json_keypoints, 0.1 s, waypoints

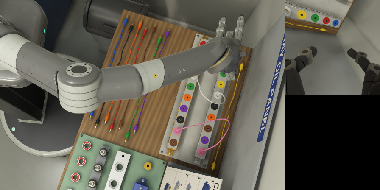R 821 91 200, 39 34 -85, -14 94 31, 74, tips 0 -50 176, 30 125 157, 0 48 178, -30 125 157. Base. Camera 543 -364 1408, -2 23 -97, 99 10 0
{"arm": {"points": [774.0, 49.5, 302.7, 827.5, 46.6, 185.4, 814.3, 134.9, 215.0], "thumb": [0.0, -49.7, 175.5], "index": [30.3, 124.5, 156.6], "middle": [0.0, 47.7, 178.2], "ring": [-30.3, 124.9, 156.8]}, "base": [0.0, 0.0, 0.000]}

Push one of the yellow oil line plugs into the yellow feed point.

{"arm": {"points": [817.2, 68.3, 260.7, 863.5, 72.6, 140.4, 858.8, 158.6, 178.7], "thumb": [0.0, -50.4, 175.8], "index": [30.3, 124.6, 156.5], "middle": [0.0, 47.6, 178.3], "ring": [-30.3, 124.4, 156.4]}}
